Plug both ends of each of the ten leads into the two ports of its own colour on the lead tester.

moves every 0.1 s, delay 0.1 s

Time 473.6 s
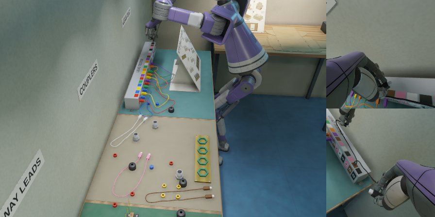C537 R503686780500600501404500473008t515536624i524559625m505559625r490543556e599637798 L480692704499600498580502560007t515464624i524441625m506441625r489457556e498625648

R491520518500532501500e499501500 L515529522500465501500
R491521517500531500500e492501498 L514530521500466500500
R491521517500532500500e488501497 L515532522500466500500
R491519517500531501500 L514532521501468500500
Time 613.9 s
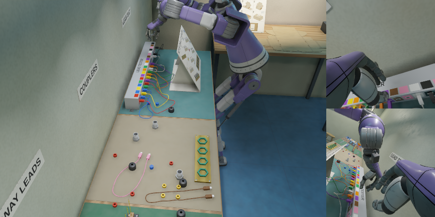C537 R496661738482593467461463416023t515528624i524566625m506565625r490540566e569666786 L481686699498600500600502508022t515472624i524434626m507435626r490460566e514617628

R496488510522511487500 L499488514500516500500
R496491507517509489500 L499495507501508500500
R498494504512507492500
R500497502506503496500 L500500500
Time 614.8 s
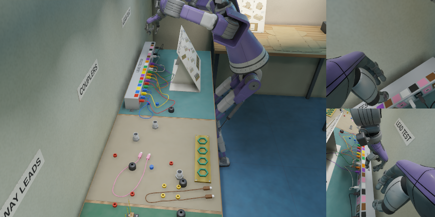C537 R496657743499600500443499418023t515528624i524566625m506566625r490540566e560656784 L481682705497600502599503488022t515472624i524434626m507435626r490460566e514617627

B476507505
B461511507
B452514508
B452514509
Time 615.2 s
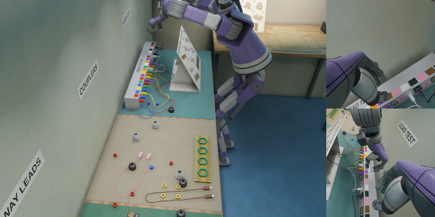C537 R504657738499600500445499417023t515528624i524566625m506566625r490540566e571656778 L490682699498600501599503490022t515472624i524434626m507435626r490460566e527617620

B461511508
B477506505
B493503502
B502502501
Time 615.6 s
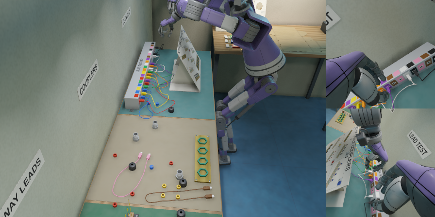C537 R518656730498600500446499416023t515528624i524566625m506566625r490540566e580656773 L504682691497600502600503491022t515472624i524434626m507435626r490460566e539617615

B505505503
B506508506
B506512509
B507515511
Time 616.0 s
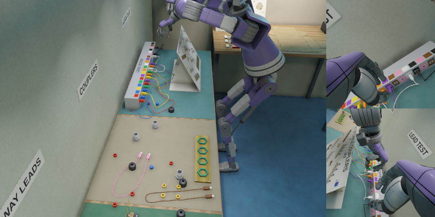C537 R514657727498600500447499415023t515528624i524566625m506566625r490540566e576656769 L501682688497600501600503493022t515472624i524434626m507435626r490460566e537617611

B508517513
B509519515
B510522517
B512525518
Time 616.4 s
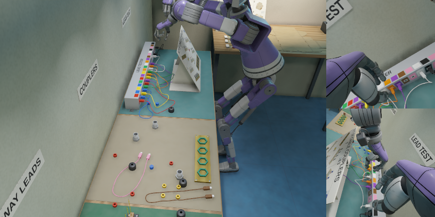C537 R508657715499600500450499413023t515528624i524566625m506566625r490540566e567656760 L496682676497600501600503496022t515472624i524434626m507435626r490460566e535617599

B513528520
B514530522
B515531524
B516533525
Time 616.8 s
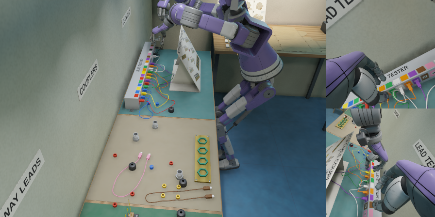C537 R498657696499600500456499410023t515528624i524566625m506566625r490540566e554656744 L489682656497600501600503502022t515472624i524434626m507435626r490460566e532617582

B517535526
B518538528
B518539529
B519540530
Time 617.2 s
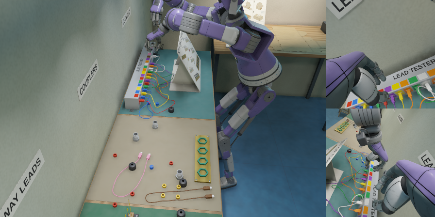C537 R488657672499600499463499407023t515528624i524566625m506566625r490540566e540656723 L482682631497600501599503510022t515472624i524434626m507435626r490460566e531617559

B519541530
B520541531
B520542532
B520542532
